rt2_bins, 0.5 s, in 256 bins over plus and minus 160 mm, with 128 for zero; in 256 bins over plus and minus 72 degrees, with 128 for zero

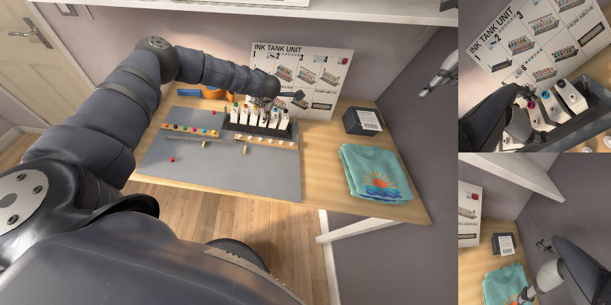R 701 -259 341, 0 0 -100, 89 -46 0, 96, tips 15 -12 123, 21 106 124, 4 106 125, -13 107 122, -28 104 102. L 674 146 98, 0 0 -100, -96 -28 0, 70, tips 15 -4 124, 23 -89 126, 6 -89 125, -10 -40 62, -21 -39 56. Base. Head 27 56. Camera 114 33 613, 50 25 -83, 46 -89 0

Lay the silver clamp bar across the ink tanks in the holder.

0 128 128 128 128 128 128 0 128 128 128 128 128 128 128 128 128 128 128 128 128 128 128 108 150 179 128 128 129 109 128 119 128 129 135 128 128 136 128 128 128 131 128 128 130 128 128 128 128 128
